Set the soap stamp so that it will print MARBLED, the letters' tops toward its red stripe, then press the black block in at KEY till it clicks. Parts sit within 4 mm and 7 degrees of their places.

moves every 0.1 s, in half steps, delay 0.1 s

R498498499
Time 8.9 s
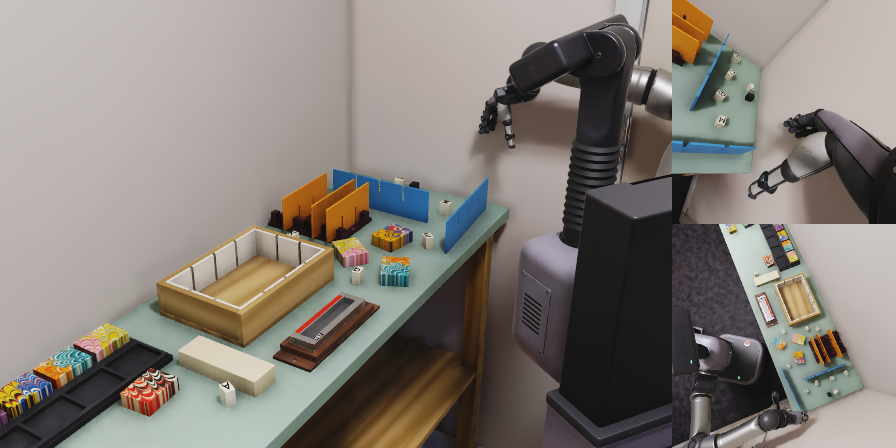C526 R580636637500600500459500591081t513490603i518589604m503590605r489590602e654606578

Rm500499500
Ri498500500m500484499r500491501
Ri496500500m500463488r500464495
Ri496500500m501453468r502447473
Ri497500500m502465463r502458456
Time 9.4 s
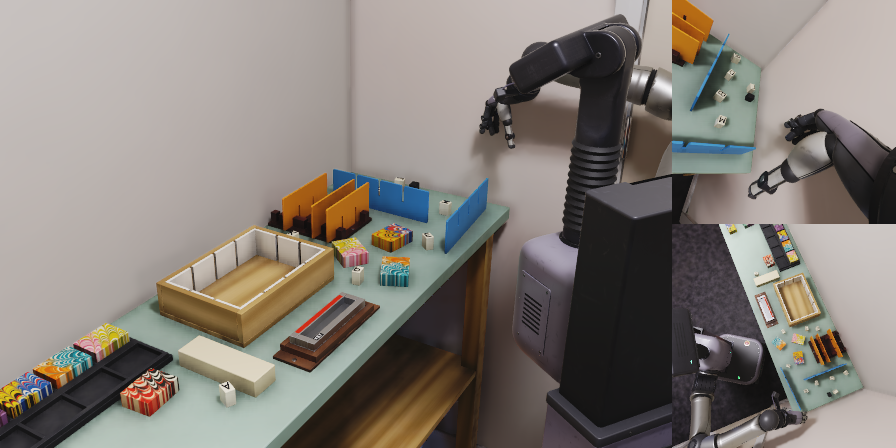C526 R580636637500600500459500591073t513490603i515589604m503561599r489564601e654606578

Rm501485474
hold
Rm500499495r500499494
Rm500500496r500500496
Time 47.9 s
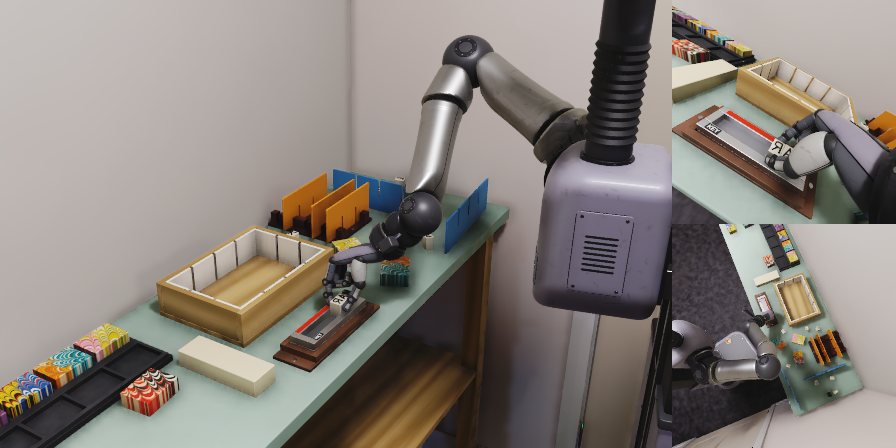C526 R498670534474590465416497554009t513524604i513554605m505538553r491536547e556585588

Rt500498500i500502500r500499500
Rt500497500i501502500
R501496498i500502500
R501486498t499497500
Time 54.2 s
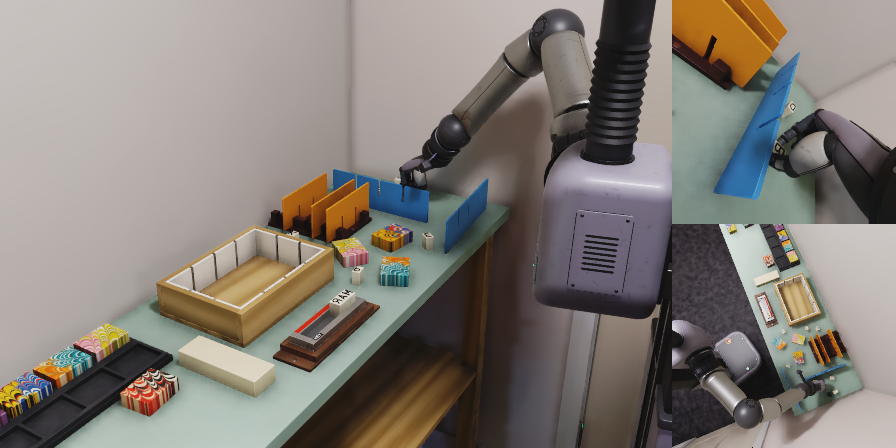C526 R539674646500600500434500575005t513526604i513549605m506537559r491534553e595576598

R509472504i501490497r500500498
R523470509500502500500
R536476515500504500500m500500498r500501498
R545488520
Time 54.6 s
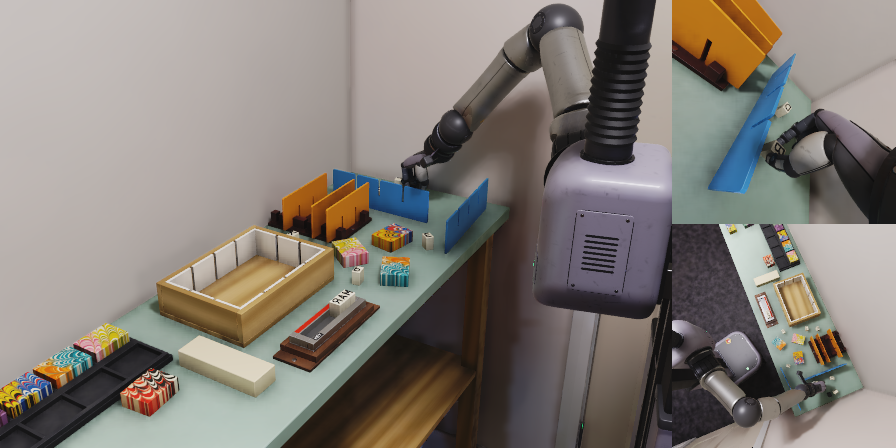C526 R540672647500600500434500575005t513526604i513550605m506537556r491534550e593573596

R545498520500504500500
R534504514m500501498r500501498
R520508507
R508506503501502498500
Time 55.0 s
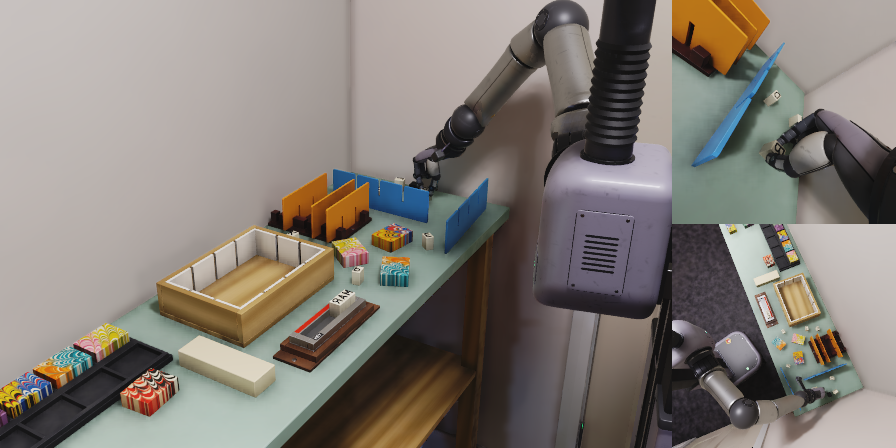C526 R547671650500600500436500577005t513526604i513550605m506537554r491535548e596572595

hold
hold
hold
hold
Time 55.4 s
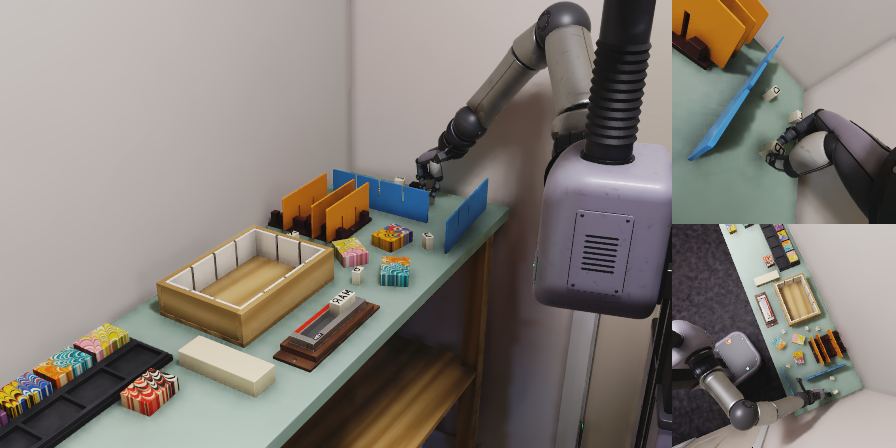C526 R548672651500600500436500577005t513526604i513550605m506538553r491536547e596573595

hold
R500498497
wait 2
R500502497500502500500
R498508496502504501500
R498512496
R497514498
R498510499500502500500
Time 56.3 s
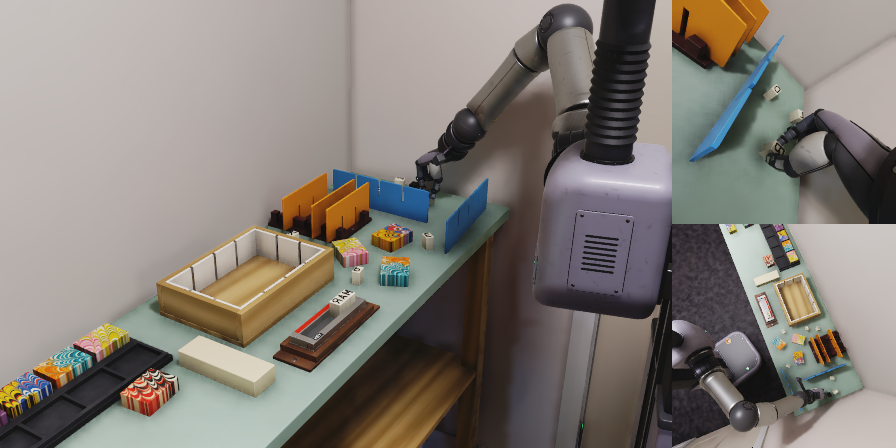C526 R548673650500600500437500578005t513526604i513550605m506538553r491536547e598574596

R498508499
hold
hold
hold
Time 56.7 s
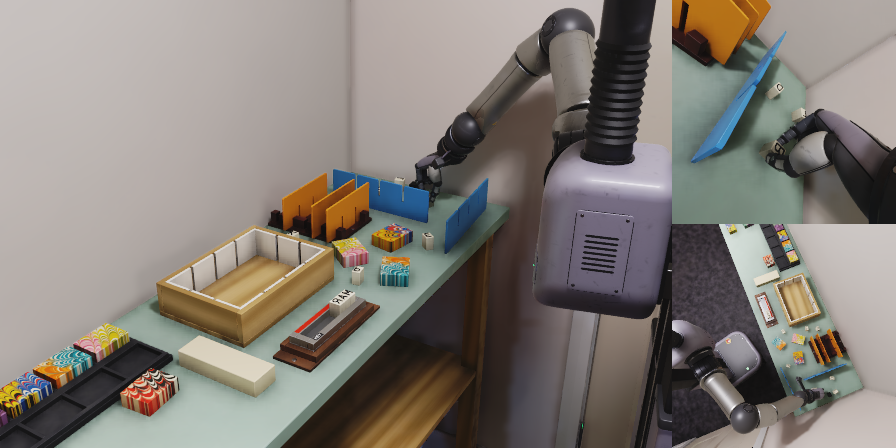C526 R548674650500600500438500579005t513526604i513550605m506538553r491536547e599576597

hold
Rt501505499i501495499
R500500497t500499500i500499500
Rt500498500i500501500
Rt500497500i500503500
R501494498t500497500i499504500
R501486498t500493500i499510500m500500502r500499502
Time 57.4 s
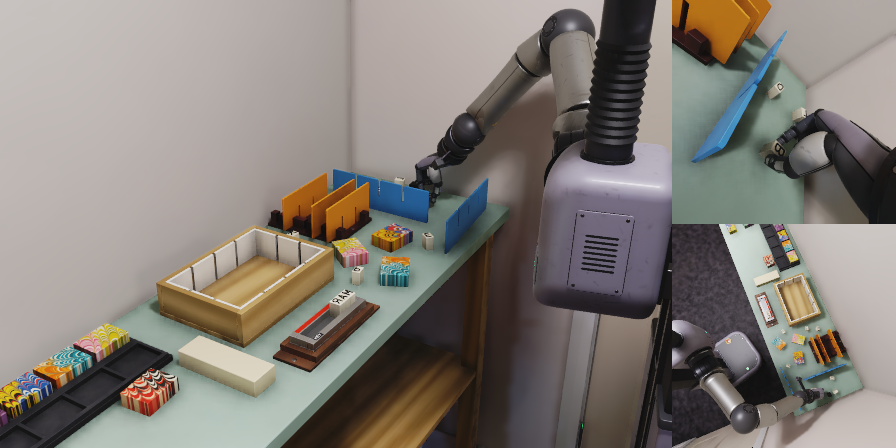C526 R548675650500600500438500579009t513523604i513551606m506538553r491536547e599576597

R500474497t500486500i500516500m500500503r500499504
R500466497t500489500m500499503r500499504
R498460499m500500505r500499505
R498458499500502500500m499500505r500499504
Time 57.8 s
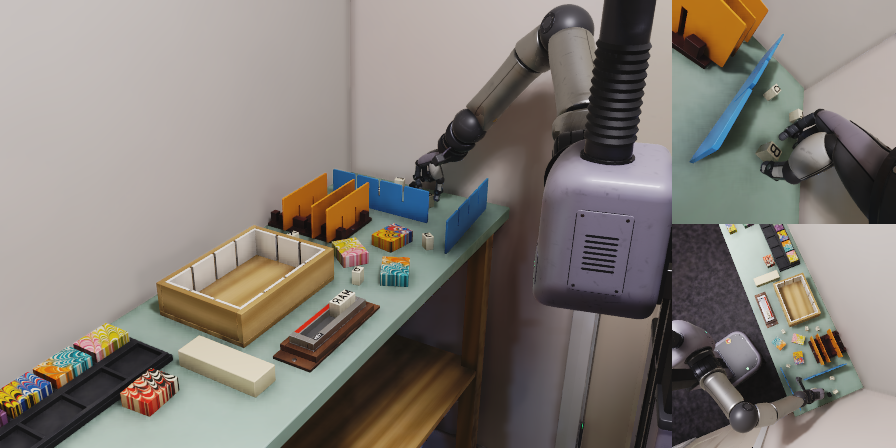C526 R548672650500600500438500579027t513512604i513566606m506537556r491535551e598573596

R500466497500512500500i500501500m499500505r500500503
R500476497500524500500t500499500r500500502e490482486
R501486498500544500500e490490490
R501492498500558500500m500500501e472488488
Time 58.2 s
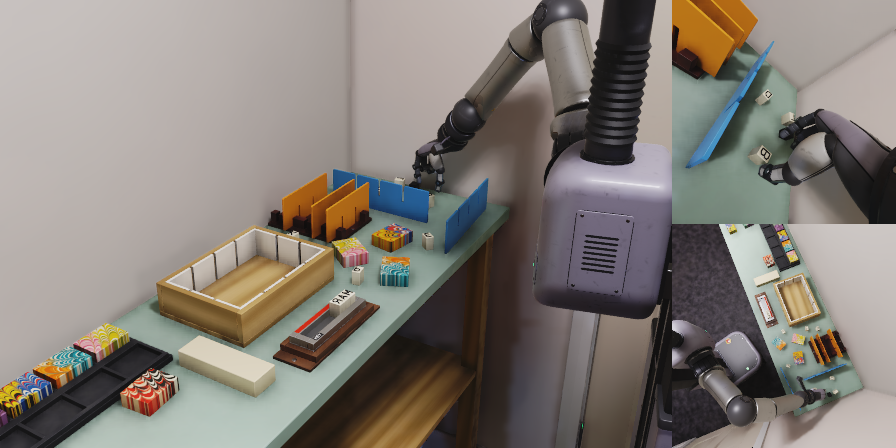C526 R548666650500600500442500581031t513509604i513569606m505537561r491534555e594568592

R502496497500568500500e438484480
R500496497500572500500e407482468
R500498497500572500500
R498498499501572498500
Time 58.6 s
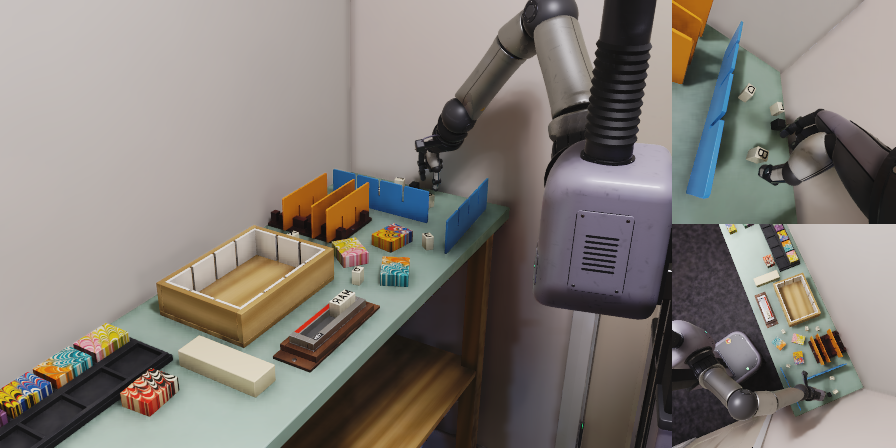C526 R548665650500600500472500596031t512509604i513569606m505537562r491534555e587566590

R498498499500570500500
R501498498500568500500
R502500497500570500500
R502500497500572500500
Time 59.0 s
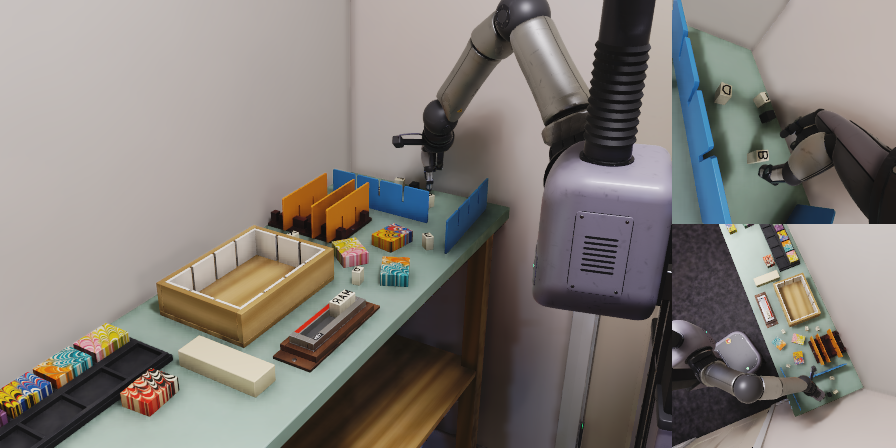C526 R548665651500600500510500599031t512509604i513569606m505537562r491534555e576566586

R501500496500574500500
R501500496500572500500
R500500497500568500500
R501500498500562500500
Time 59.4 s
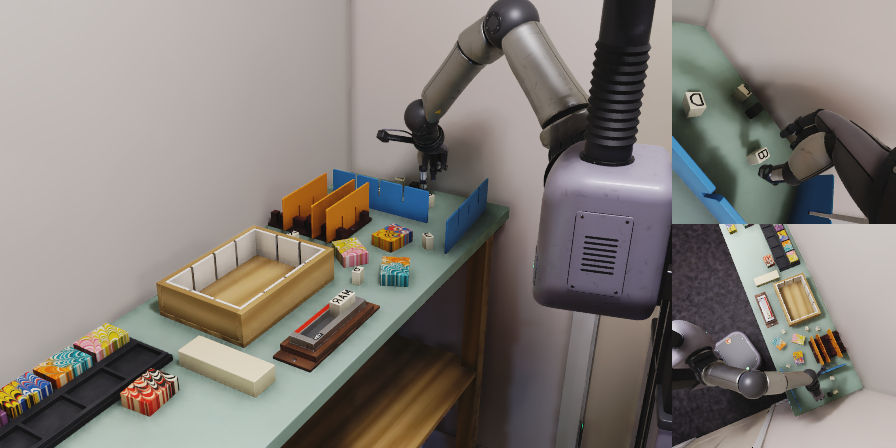C526 R548666651500600500548500588031t512509604i513569606m505537562r491534555e572569588

R501502498500550500500
R501502498500540500500
R500504497500526500500
R501504498500516500500
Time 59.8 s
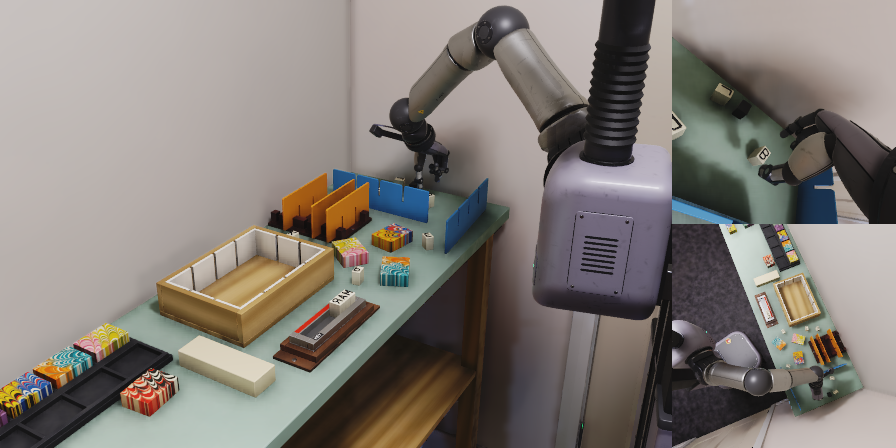C526 R548666651500600500572500569031t513509604i513569606m505537562r491534555e569573589

R501504498500508500500
R501502498
hold
hold
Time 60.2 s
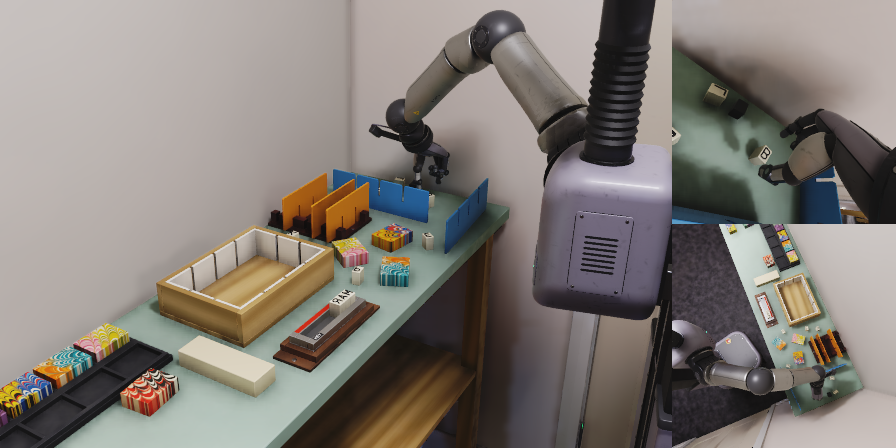C526 R548667651500600500577500564031t513509604i513569606m505537562r491534555e568575590

hold
R501508496500502500500t500505500i499495499
R501518496
R501530496t500505500i500495500
R501536496t500504500i500495500
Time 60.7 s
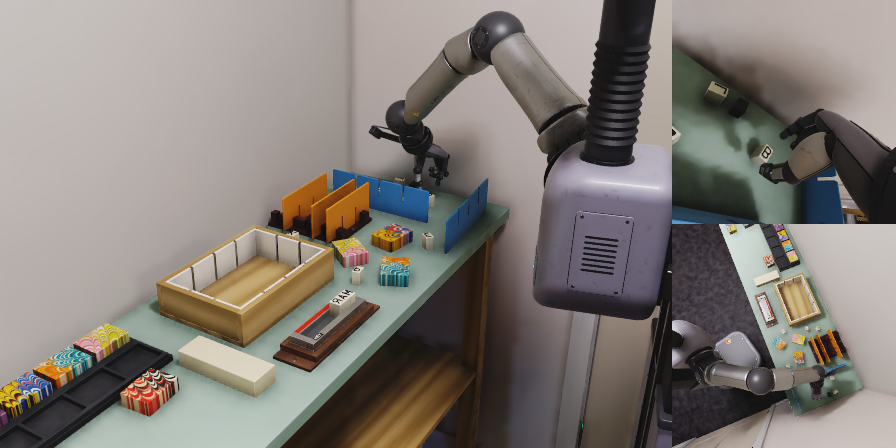C526 R548668650500600500577500563026t513512604i512565605m505537562r491534555e568575590

R501532498t500504500
R501524498t500504500i500495500
R500514497t500504500i500496500
R500506497t500504500i500496500
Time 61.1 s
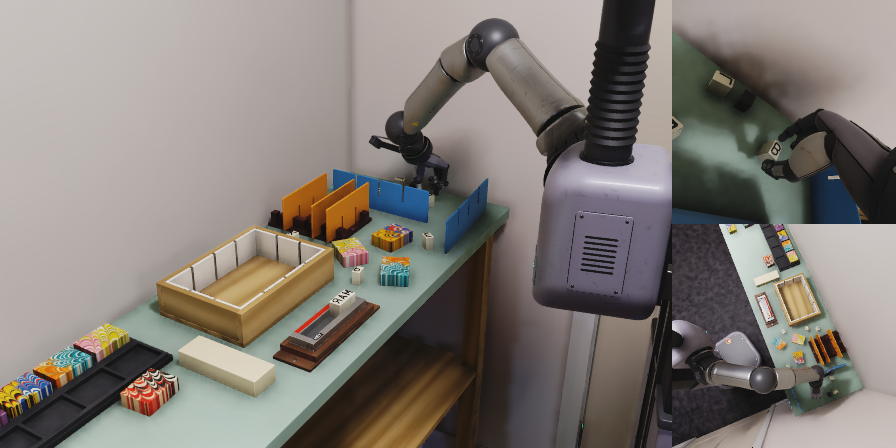C526 R548673650500600500578500563019t513517604i513561605m505537562r491534555e566579592

Rt500504500i500495500
Rt500504500
R501496498t500504500i500495500
R501488498t500504500i500495500
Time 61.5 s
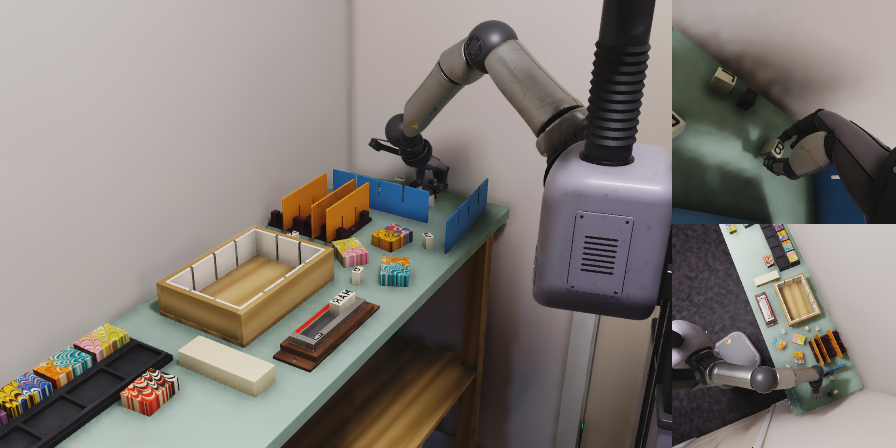C526 R548675650500600500577500563012t513521604i513556605m505537562r491534555e566579592

R501462498t500501500i500498500
R500432497500502500500t500505498i501495498m500500499r500500499
R494400484500504500500t501510497i502491497m500500497r500500497
R487380464500510500500t501511497i502490497
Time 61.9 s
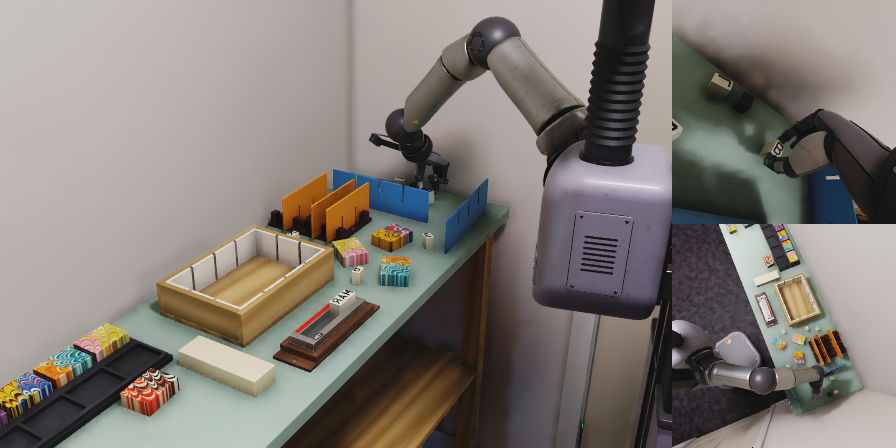C526 R548670650500600500578500563011t513522605i513554606m505537562r491534555e567577591

R470388425500522500500t501511497i501490497m500500497e507432449
R454410389500532500500m500500497r500500498e486440441
R439444361500540500500r500500498e466456437
R433468345498544499500m500500497r500500498e455470439
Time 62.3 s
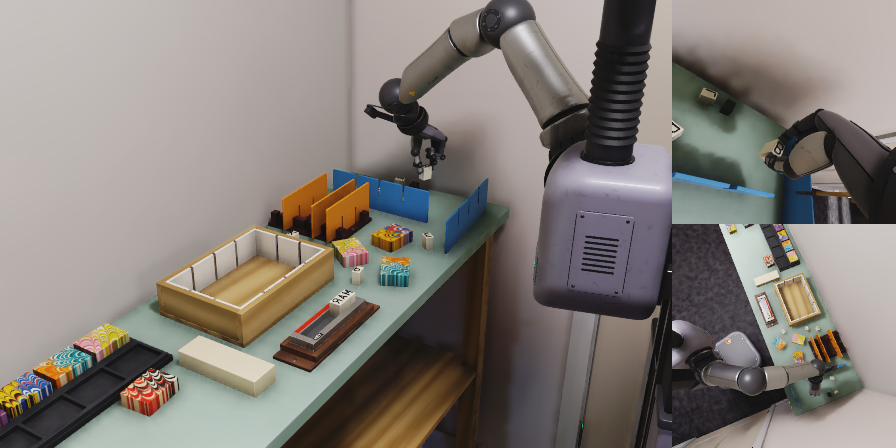C526 R545654641499600500583500556009t513523604i513553605m505537558r491534552e570566584

R431486338498548499500e448482441
R432494337498548499500m500500498r500501498e446490442
R432500334498548499500m500500498e456498459
R430502333498548499500e468510482
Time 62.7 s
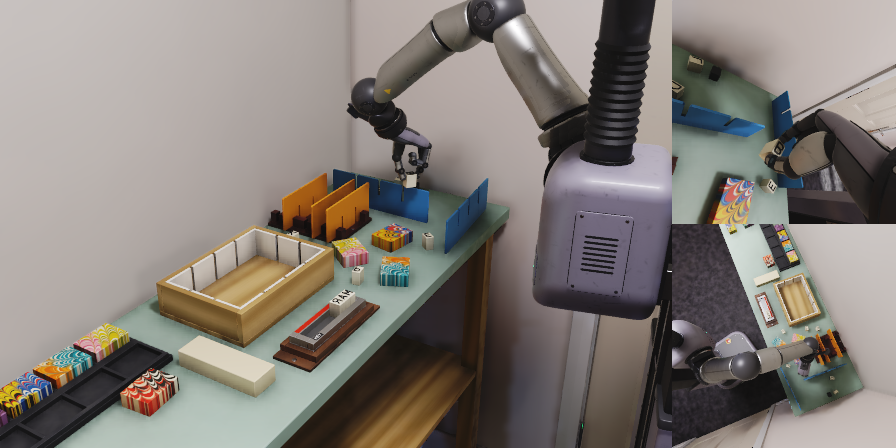C526 R534649618500600500594500534009t513524604i513553605m505537555r491534550e562562574

R430502333498548499500m500501498r500501498e476520503
R429500334498550499500e478530517
R430498335500550500500e474540523
R430498335499550502500e467544518
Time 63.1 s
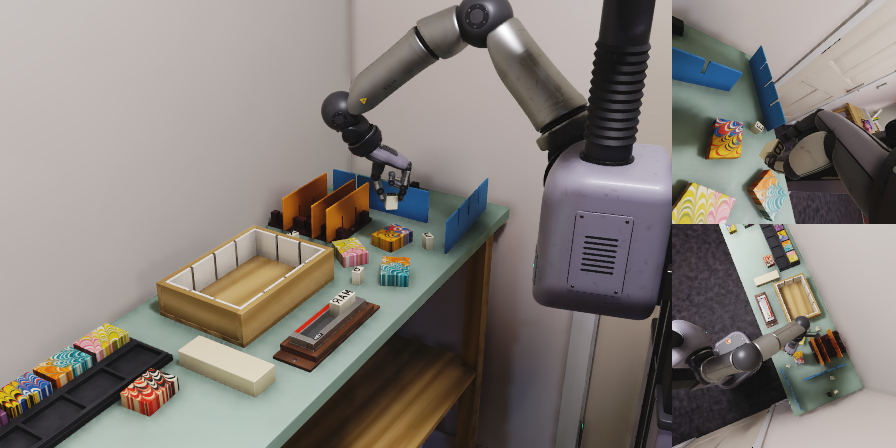C526 R523650592500600500600500509010t513524604i513553605m505538553r491535548e558564572

R430498333499548502500e458552514
R430500333497548500500e451560510
R430500333497548500500e447568506
R430502335497550500500e442574498
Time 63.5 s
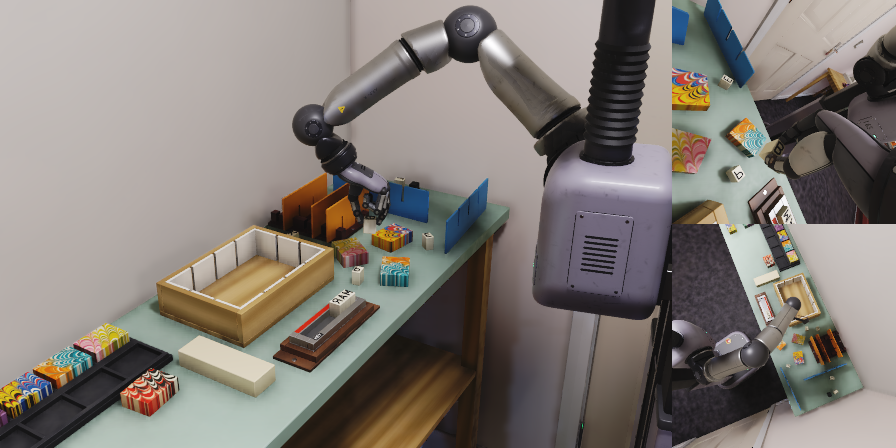C526 R512650567500600501599500484010t513524604i513553605m505538553r491536547e552571574

R430508335499550502500e438582490
R433520342499548502500e437590482
R444538367497540500500e443588480
R459556402497532500500e454582482
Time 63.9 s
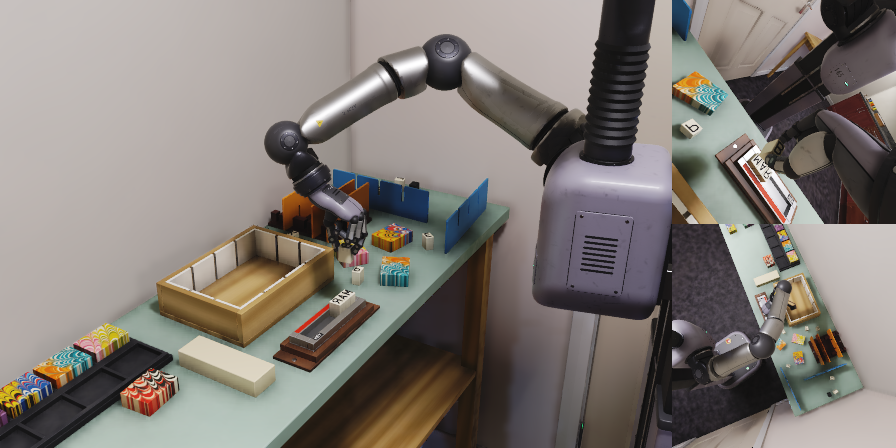C526 R501651541500600501591501459010t513524604i513553605m505538553r491536547e542582573

R476566441e469574492
R489568470
R496554488
R499536494500502500500
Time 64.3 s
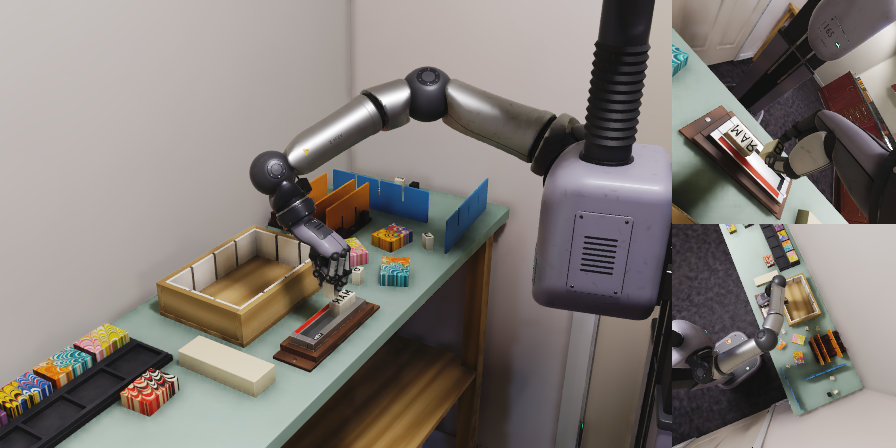C526 R495660529500600500585500447010t513524604i513553605m505538553r491536547e536594571

R500520497
hold
hold
hold
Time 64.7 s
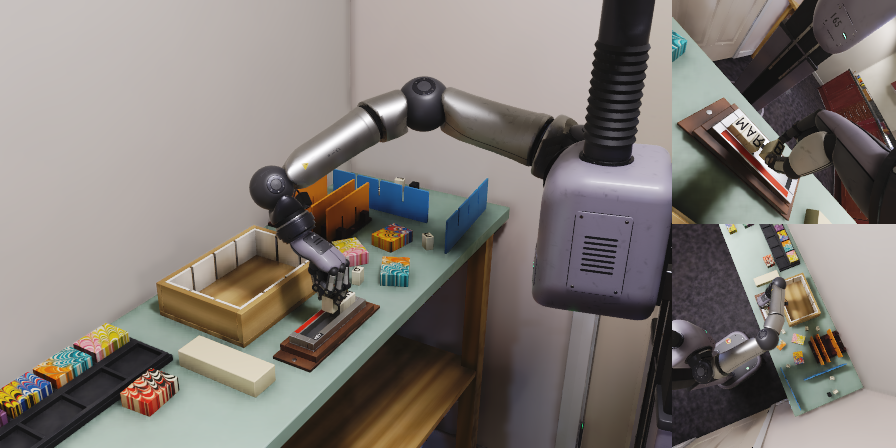C526 R495665529500600500585500447010t513524604i513553605m505538553r491536547e535597570

hold
hold
hold
R504498498
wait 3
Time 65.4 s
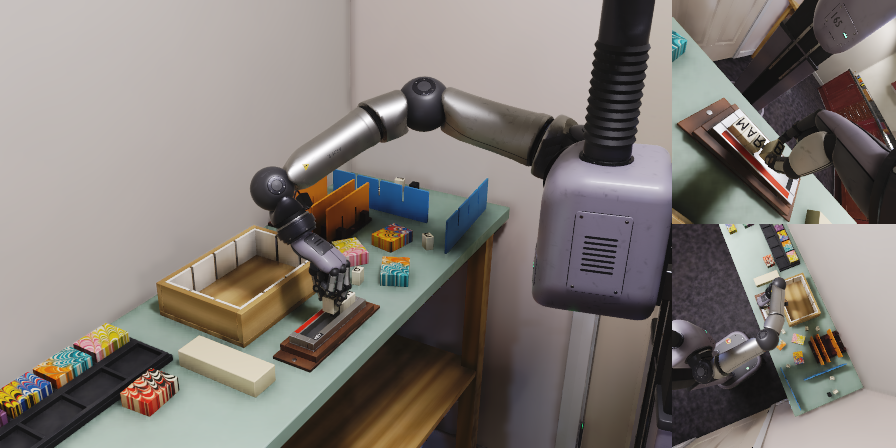C526 R495665529500600500585500447010t513524604i513553605m505538553r491536547e535597570

hold
R502504501498502499500
R503508502500502497500
R503512502
R502514501500502497500
R501518498
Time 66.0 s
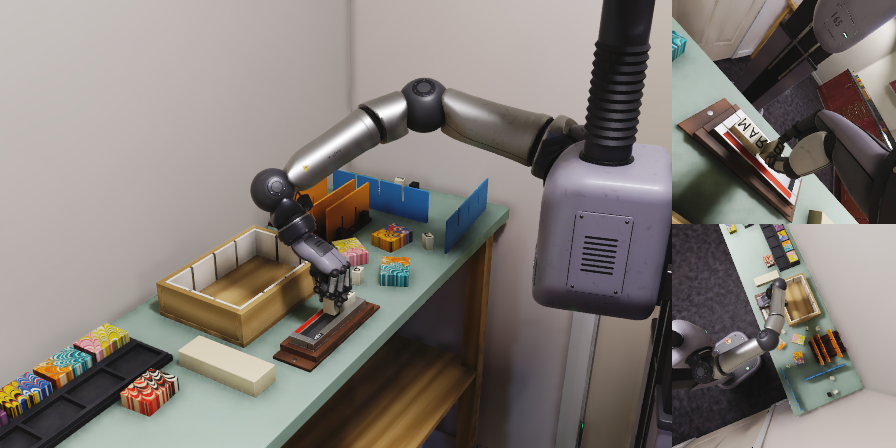C526 R496666529501600500584499446010t513524604i513553605m505538553r491536547e535598571

R503518500
R503516500
R503512502
hold
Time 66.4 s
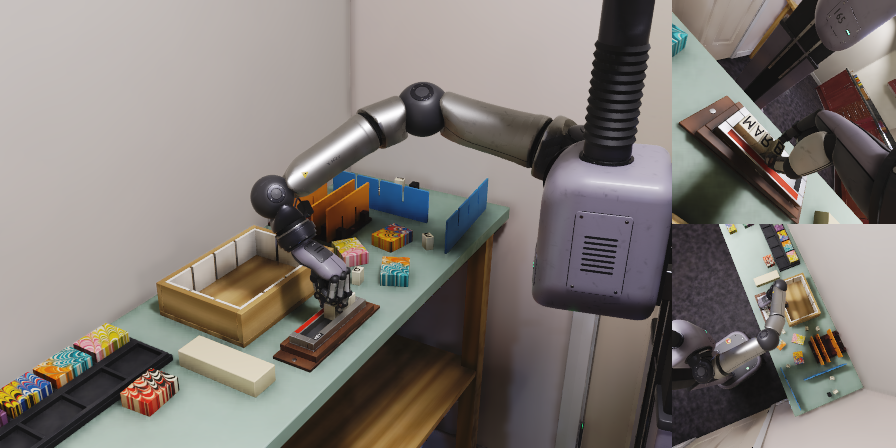C526 R496669529502600499584498446010t513524604i513553605m505538553r491536547e535600571

hold
hold
hold
Rt500505499i501494499
R501500498t500501500i500499500
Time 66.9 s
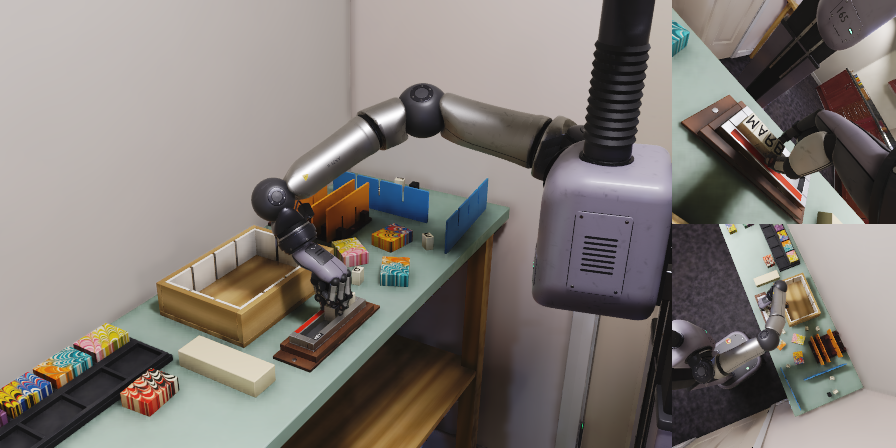C526 R496670530502600499584498446010t513524604i513553605m505538553r491536547e535600571

Rt500498500i500501500
Rt500497500i500502500
R501494498i500502500
R501484498
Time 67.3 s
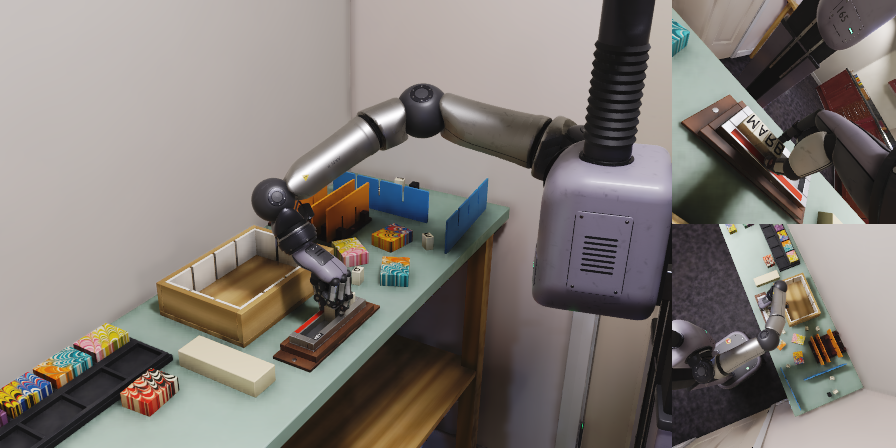C526 R496670530502600499584498445013t513521604i513555605m505538553r491536547e535600571

R501460498i500502500m500498503r500499503
R504438505500498500500i500502500m500499503r500498505
R511422530500488500500m500499506r500498505
R519418563500476500500i500501500m500500504r500499505
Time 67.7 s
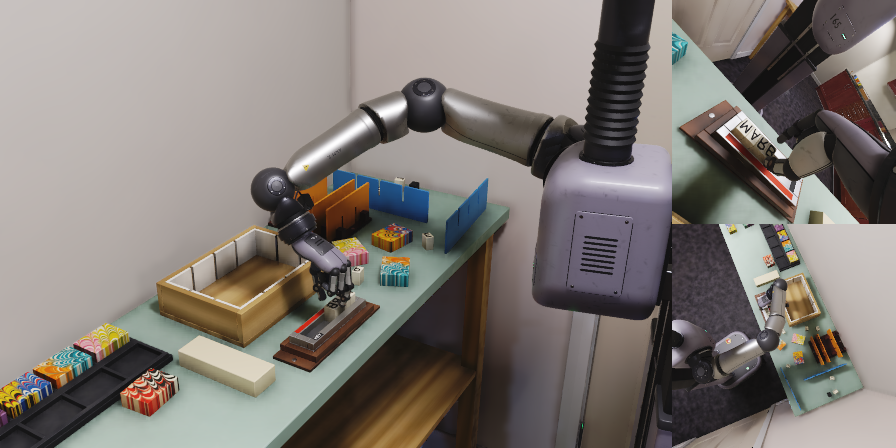C526 R496664530502600499584498446015t513520604i513558606m505537555r491534551e536598571

R529434601500462500500
R537454631500452500500m500500502
R541476649500446500500
R544488659500442500500m500500502
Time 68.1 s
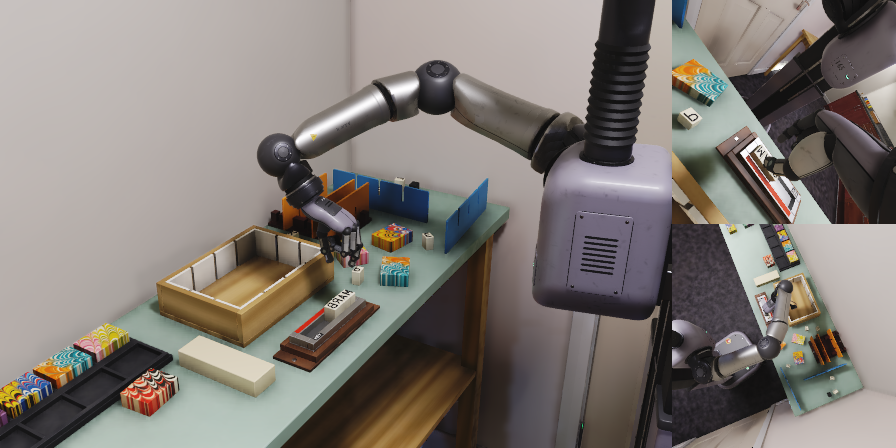C526 R500654546501600499593498464015t513520604i513559606m505536559r491533555e541592577

R545496662500442500500m500500502
R545498662500440500500e554472541
R545500662501440498500m500500502r500500501e551454524
R545498662501440498500e550442513
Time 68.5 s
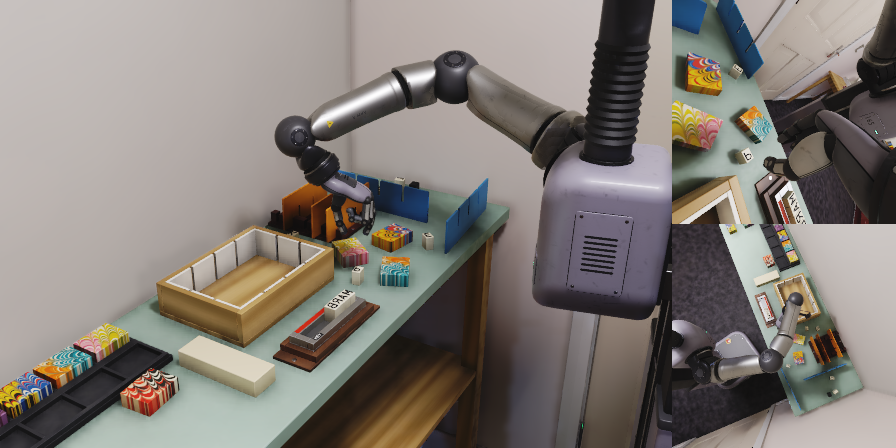C526 R507654571501600499600499494015t513520604i513559606m505536561r491533555e550591586

R546498663503440500500e553454518
R545498664502440501500e560472530
R545498664502440501500
R545498664500440500500
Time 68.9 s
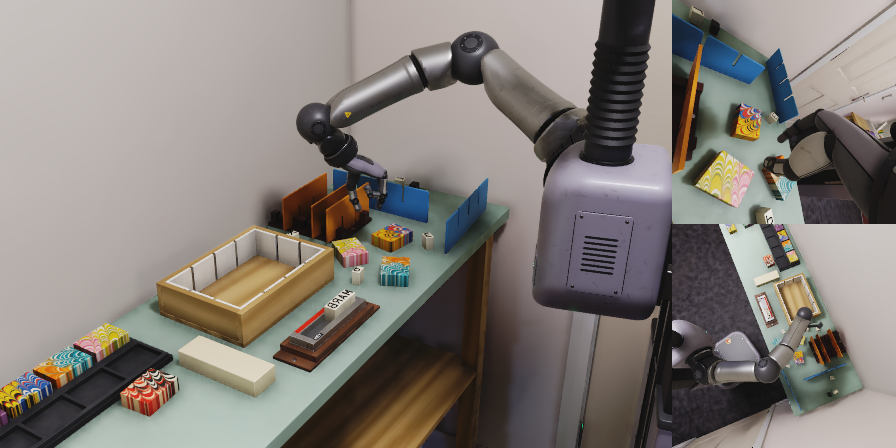C526 R514654597501600499597499526015t513520604i513559606m505536562r491533556e558583589

R544498663500440500500
R544498663502438501500
R545498664502438501500
R545498664502438501500
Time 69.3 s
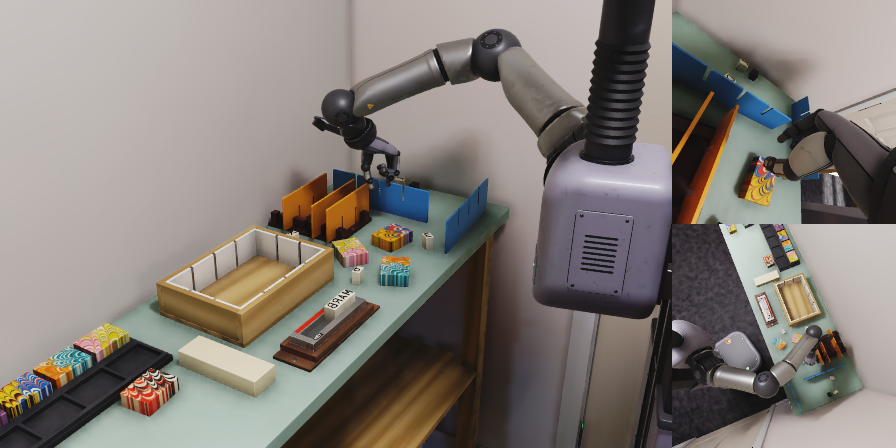C526 R521653623501600499583500555015t513520604i513559606m505536562r491533556e569584596

R545500664503440500500
R545502664502440501500
R545506664502440501500
R544516659503442502500
